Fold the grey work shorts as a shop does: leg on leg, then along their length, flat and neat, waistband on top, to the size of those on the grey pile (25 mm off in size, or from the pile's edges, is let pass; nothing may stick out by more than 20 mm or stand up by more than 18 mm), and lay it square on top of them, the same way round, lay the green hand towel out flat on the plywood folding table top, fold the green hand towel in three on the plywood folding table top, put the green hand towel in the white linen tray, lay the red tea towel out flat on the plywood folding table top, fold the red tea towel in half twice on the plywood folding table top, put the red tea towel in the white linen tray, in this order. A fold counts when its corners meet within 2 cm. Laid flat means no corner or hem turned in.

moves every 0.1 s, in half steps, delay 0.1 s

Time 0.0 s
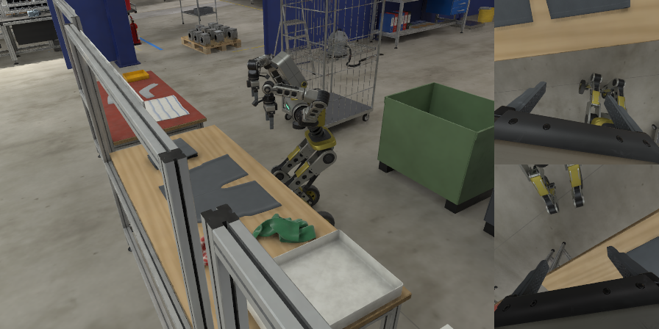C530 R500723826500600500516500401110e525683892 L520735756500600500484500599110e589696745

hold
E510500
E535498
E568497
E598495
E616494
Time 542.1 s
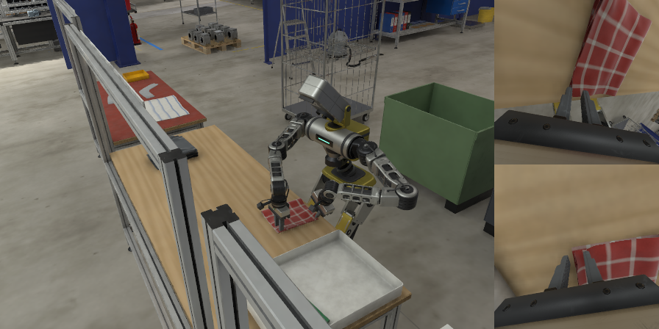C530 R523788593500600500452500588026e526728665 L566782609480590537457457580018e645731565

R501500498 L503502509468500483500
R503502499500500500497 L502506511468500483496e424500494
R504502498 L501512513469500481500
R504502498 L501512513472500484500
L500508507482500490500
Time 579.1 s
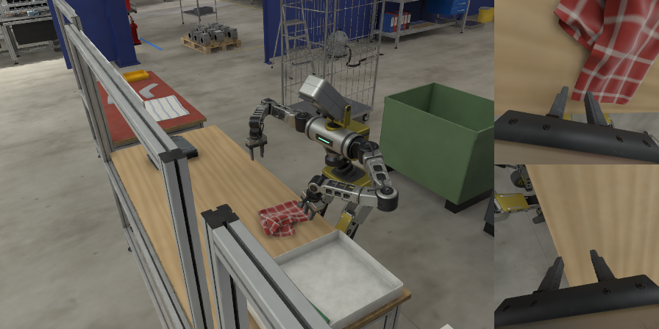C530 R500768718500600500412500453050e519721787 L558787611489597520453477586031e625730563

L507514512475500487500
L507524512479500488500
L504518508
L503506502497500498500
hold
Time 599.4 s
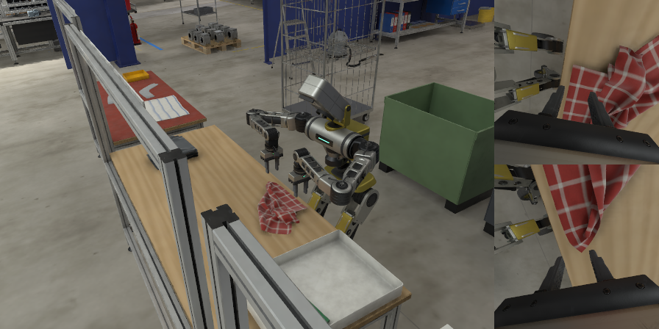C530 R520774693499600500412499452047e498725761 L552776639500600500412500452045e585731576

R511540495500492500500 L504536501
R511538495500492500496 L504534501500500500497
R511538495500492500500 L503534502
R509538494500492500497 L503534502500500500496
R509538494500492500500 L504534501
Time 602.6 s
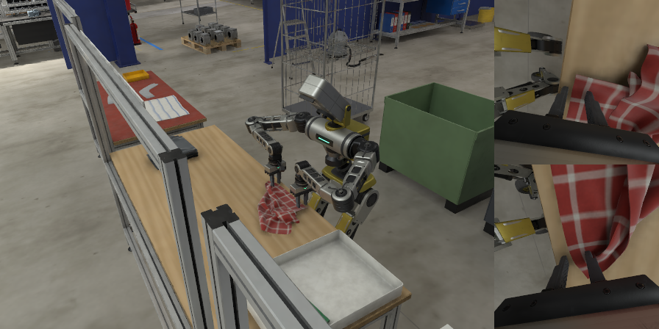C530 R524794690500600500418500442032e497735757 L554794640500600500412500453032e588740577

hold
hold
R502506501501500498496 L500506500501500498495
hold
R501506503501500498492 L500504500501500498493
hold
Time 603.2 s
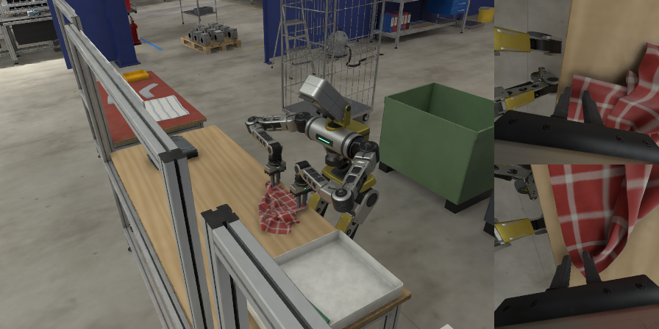C530 R523794690499600499418499442023e497735757 L553794640499600500412499453022e588740577

R501506503501500498496 L500506500498500499495
hold
R500506500503500499495 L498506499501500498494
hold
R502506501501500498500
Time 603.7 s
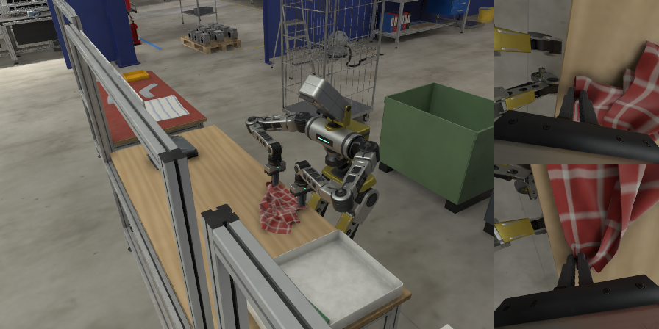C530 R523794690499600500418499442007e497735757 L553794640500600500412500453011e587740577

L499504497
R500500500500500500500 L500500500
hold
R498502499500500500505
L500502500500500500496
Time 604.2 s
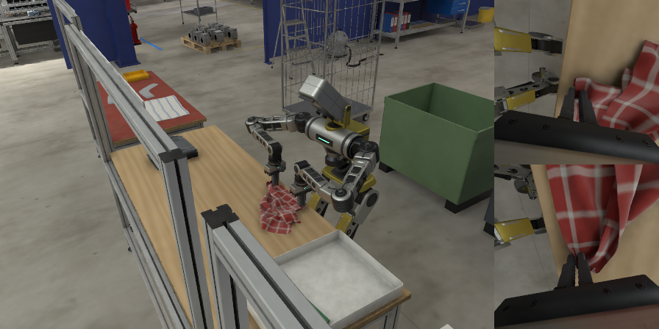C530 R523794690499600500418499442007e497735757 L553793640501600500412500453010e587740577

hold
R500500500500500500497
hold
R500502500500500500495
R500504500
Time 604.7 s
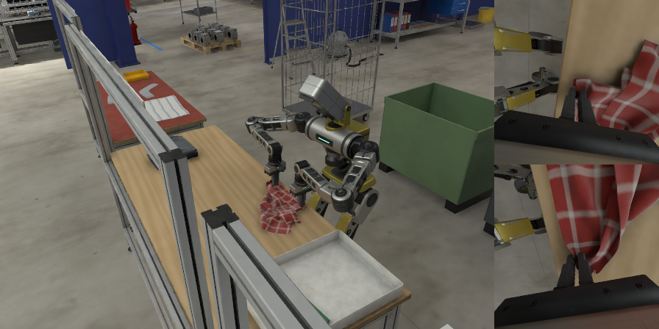C530 R523794690499600500418499442008e497735757 L553793640500600500412500453007e587740577

hold
R500506500 L500506500
R500504500
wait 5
L500504500
hold
hold
R500502500 L500502500
R500492500e500490500 L500494500e500490500
R500478500e500476500 L501480498e502476501
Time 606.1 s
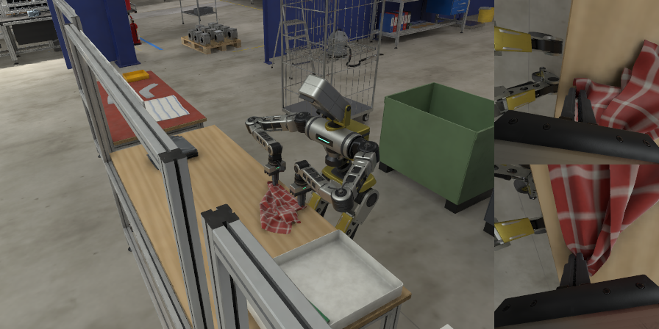C530 R523794690499600500418499442002e497735757 L553793640500600500412500453005e587740577

R500464500e500462500 L500466500e502464501
R500454500e500456500 L500454500e500456500
R500448500e498454499 L500448500e498452499
R500454500e498458499 L500452500e498456499
R500464500e500464500 L500462500e500464500
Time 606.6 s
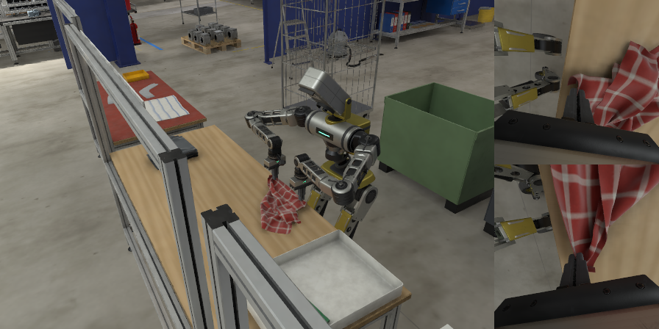C530 R523783690499600500418499442002e497725757 L553783640501600500412500453002e587730577

R499464502e500464500 L500464500e500464500
R500468500e500466500 L500468500e500466500
R500466500e501466498 L500466500e500466500
R500464500e501464498 L500464500e500464500
R500462500e500462500 L500462500e500462500
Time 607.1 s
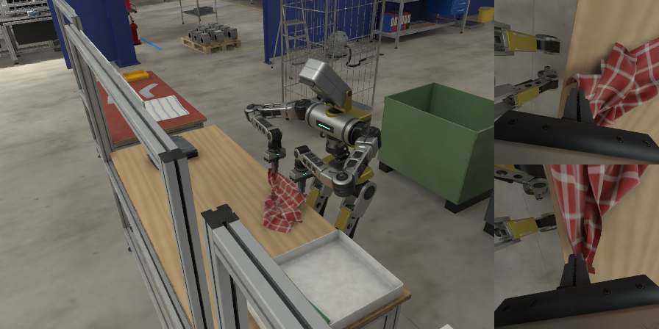C530 R523774690499600500418499442002e497715757 L553773640501600500412500453002e587720577

R500464500e500464500 L500464500e500464500
R500466500e500466500 L500468500e502466501
R500464500e500462500 L500464500e500462500
R500464500e498462499 L500462500e500462500
R500470500e500468500 L500470500e502468501
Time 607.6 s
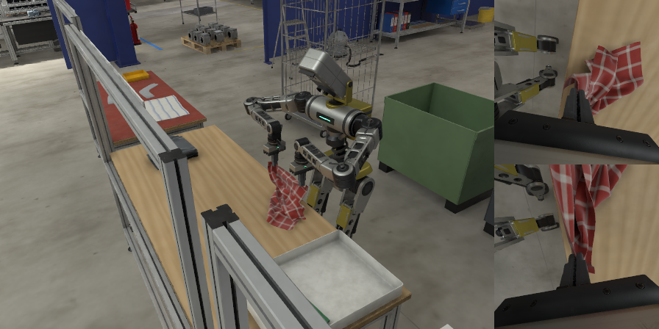C530 R523762690499600500418499442002e497704757 L553762640501600500412500453002e587709577

R500484500e501476498 L500484500e503478499
hold
hold
hold
hold
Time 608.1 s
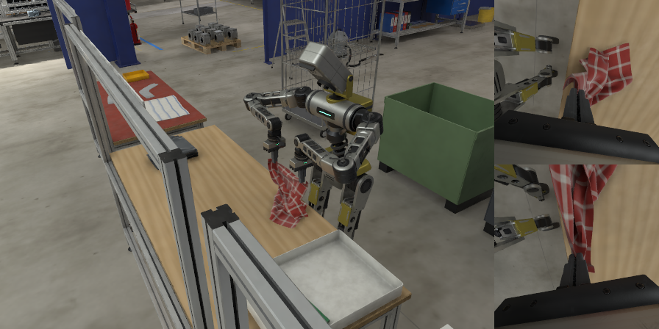C530 R523759690499600500418499442002e497699757 L553758640501600500412501453002e587705577

hold
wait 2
R490478493499502502500 L490480490498500503500
R481458485498504503500 L478458480497500505500
R479452481497506505500 L474452477497500505500
R479452481498506506500 L473454479497500505500
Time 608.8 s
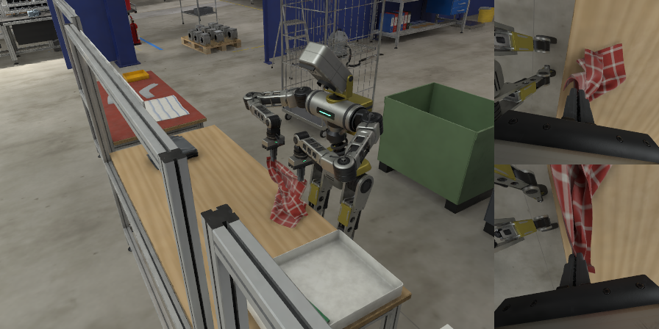C530 R521754688498600499418498443002e496698756 L551753638498600499412498453002e587702576

R478452480498506506500 L471454478498500506500
R476454479497506505500 L473454476497500508500
R476456479497506505500 L474454477495500507500
R475456480497504505500 L471454478497500505500
R475454480497504505500 L471456478497500505500
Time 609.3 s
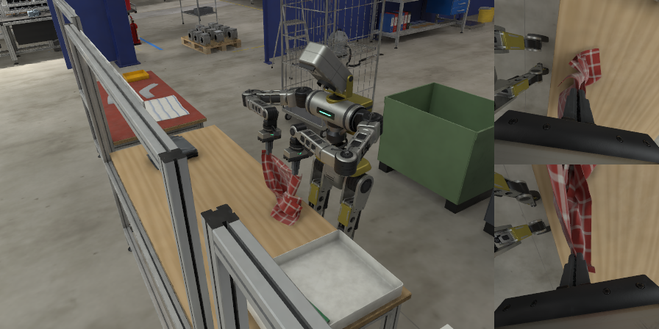C530 R515741682493600496415492449002e494693752 L543741632492600496412491453002e587694575

R474454477497506505500 L471456478497500505500
R473456479495506507500 L471456478497500505500
R473456479495504507500 L470454477497500508500
R473456479497502508500 L470456477497500508500
R473456476497500508500 L471456475495500507500
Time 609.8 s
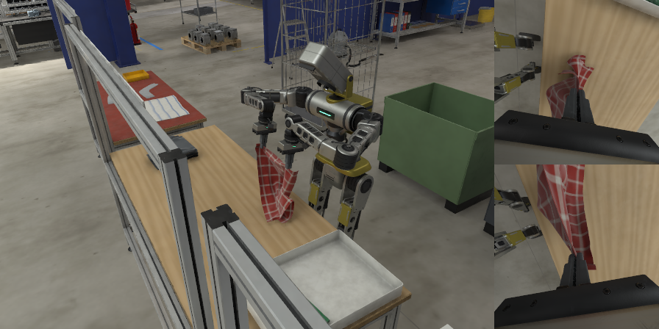C530 R508728677487599493413486453002e493688748 L535728626487599493413485453002e587687574

R473456476497500508500 L470456477494500508500
R470456477495500507500 L470456477494500508500
R470456477494500508500 L471456478495500507500e502466501
R470456477496500509500e499472484 L470456477497500508500e503454502
R470456477497500508500e501460488 L470456477496500509500e503460502
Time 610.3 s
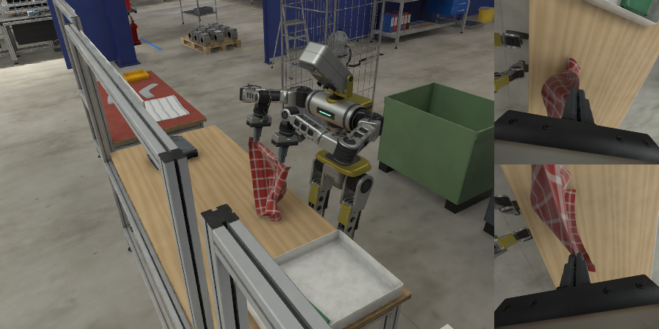C530 R501717671481598490414479454002e491683743 L528717620481598489414478454002e586679575

R468458476495500507500e501462488 L470458477497500508500e501472506
R468458476494500508500e502472487 L468458476495500507500
R468458476496500509500 L468456476495500507500
R467460475497500508500 L468458476496500509500
R467460475495500507500 L468460476496498509500
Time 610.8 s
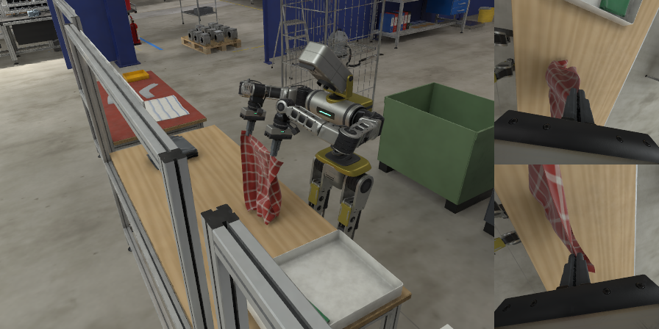C530 R491704664473595486416470454002e492674738 L518704613474595486416470455002e586671576

R467460475494500508500 L467460475494498508500
R464460475496500509500 L464460475494500508500
R462462474495500511500 L464462475496500509500
R460464473492500512500 L462462474495500511500
R460464473492500512500 L459464474494500513500
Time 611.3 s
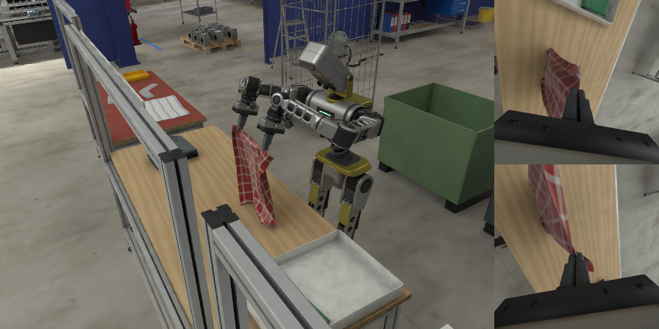C530 R481693656466592482419462456002e492669733 L509693606466592482419462456002e584666579

R462464474494500513500 L459464474494500513500
R460464473494500513500 L460464473492500512500
R460464473494500513500 L460464473492500512500
R458466473494500513500 L460466473494500513500
R458468473494500513500 L458468473493500514500
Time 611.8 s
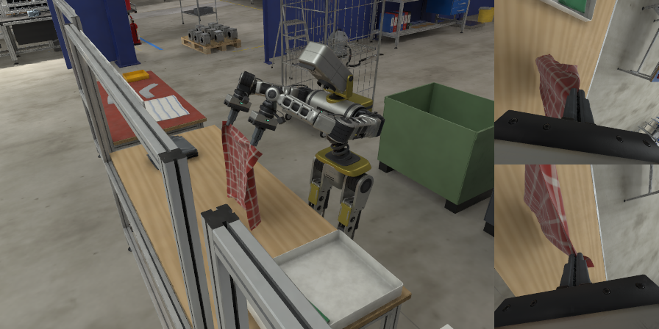C530 R470683649456587477424450459002e493666727 L498683598457587476423451459002e582662583

R458468473493500514500 L456470472493500514500
R456470472493500514500 L456470472493500514500
R453472473493500514500 L456470472493500514500
R458474473492500512500 L458474473494500513500
R474484485494500508500 L474484485494500508500
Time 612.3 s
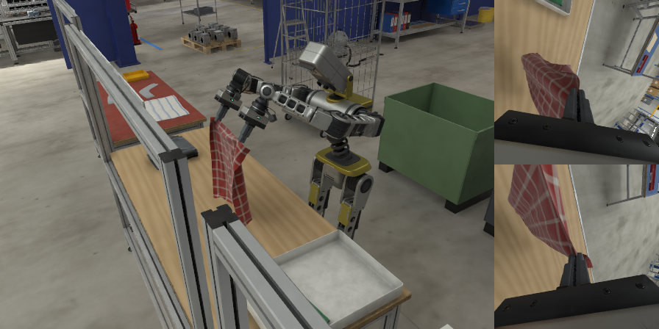C530 R458675641446579472431439462002e494663721 L485674591446579471431439462002e578660587

L491494496
hold
hold
hold
hold
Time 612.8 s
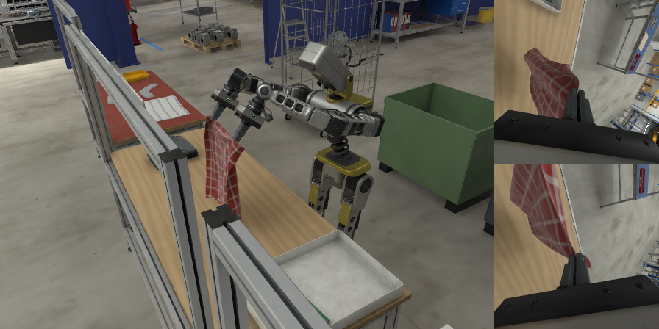C530 R455673639443576470433436464002e494662720 L482672589443576469433435464002e577659589

R500500500
hold
hold
hold
hold
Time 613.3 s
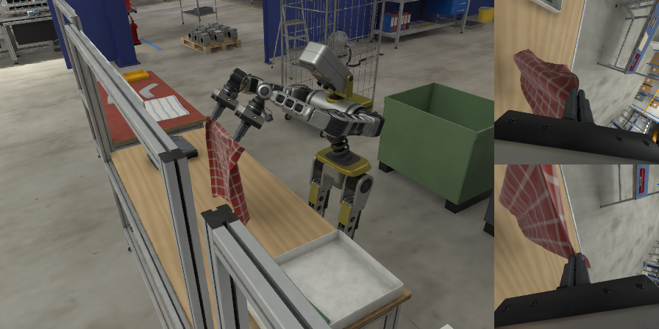C530 R454673639443576470433436464002e494662720 L482672589443576469433435464002e577659589

hold
hold
hold
hold
hold
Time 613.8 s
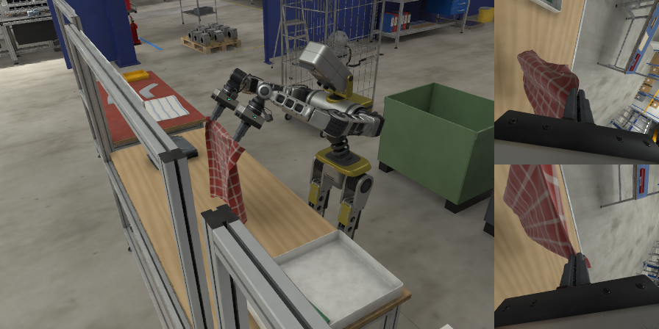C530 R454673639443577470433436464002e494662720 L482672589443576469433435464002e577660589

hold
hold
hold
hold
hold
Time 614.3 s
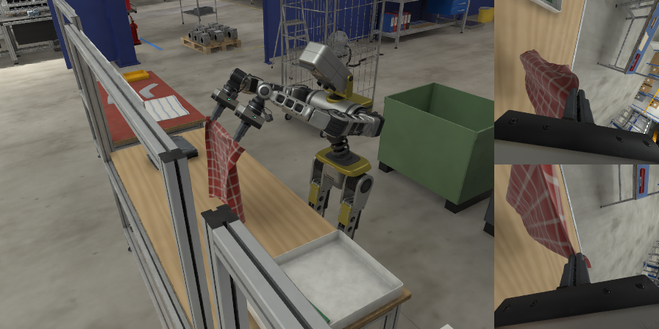C530 R455673639443577470433436464002e494662720 L482672589443576469433435464002e577659589

hold
hold
hold
hold
hold
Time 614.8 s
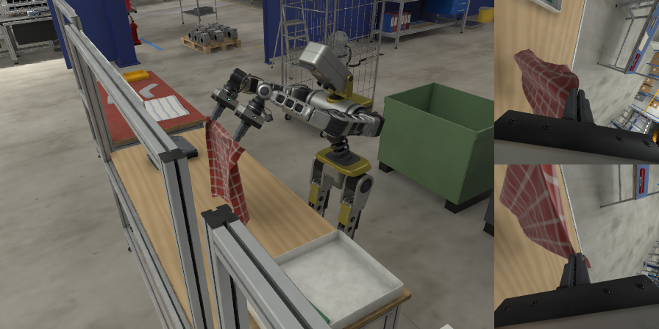C530 R455673639443577470433436464002e494662720 L482672589443576469433435464002e577659589

hold
hold
hold
hold
hold
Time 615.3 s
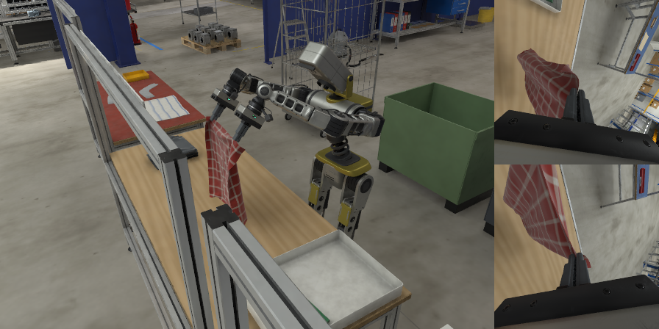C530 R454673639443577470433436464002e494662720 L482672589443576469433435464002e577659589

hold
hold
hold
hold
hold
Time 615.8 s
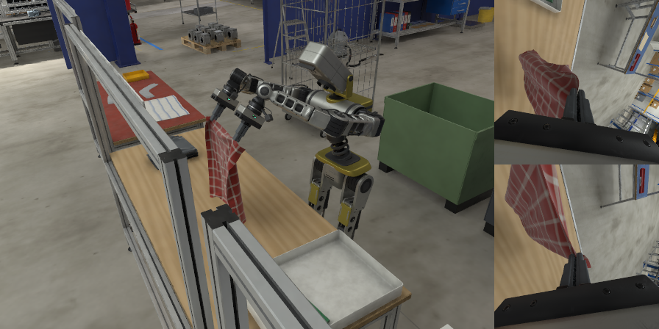C530 R454673639443577470433436464002e494662720 L482672589443576469433435464002e577659589

hold
hold
hold
hold
hold
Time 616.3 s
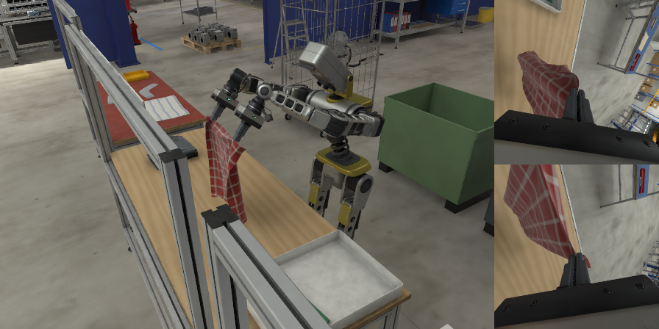C530 R454673639443577470433436464002e494662720 L482672589443576469433435464002e577659589

hold
hold
hold
hold
hold
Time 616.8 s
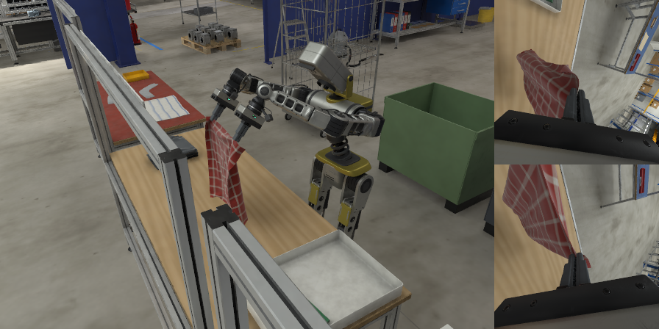C530 R454673639443577470433436464002e494662720 L482672589443576469433435464002e577659589

hold
hold
hold
R486500493498500503500 L486500493499500502500
R471500485495500507500 L472502484498500506500
